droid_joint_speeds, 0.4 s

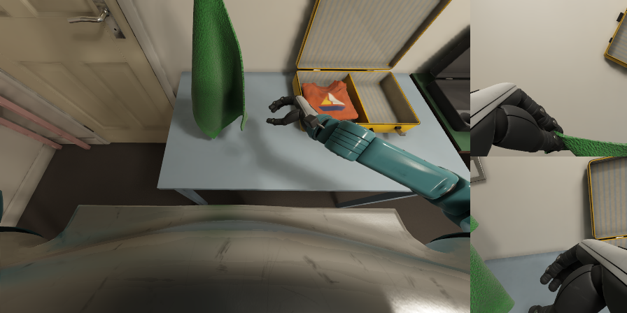R joints 28 55 -49 134 8 -48 112, 450 -111 163, 26 75 -61, 96 -28 6, 32, tips 15 23 124, 21 70 126, 4 71 125. L joints 108 22 -60 120 44 -108 53, 489 59 493, 54 14 -83, -81 34 -48, 0, tips 16 -40 126, 23 -54 127, 4 -49 126. Torso joints 302. Base. Head 1 66. Camera 129 1 554, 41 0 -91, 1 -100 0

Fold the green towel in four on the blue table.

[-0.15, -0.13, 0.06, 0.15, -0.28, -0.39, 0.19, 0.66, 0.000, 0.000, 0.000, 0.000, 0.000, 0.000, 0.000, 0.000, 0.000, 0.33, -0.10, -0.39, -0.15, 0.11, -0.13, 0.42, 1.00, 0.000, 0.000, 0.000, 0.000, 0.000, 0.000, 0.000, 0.000, 0.000, 0.001, 0.000, 0.000, 0.000, 0.00, 0.00]
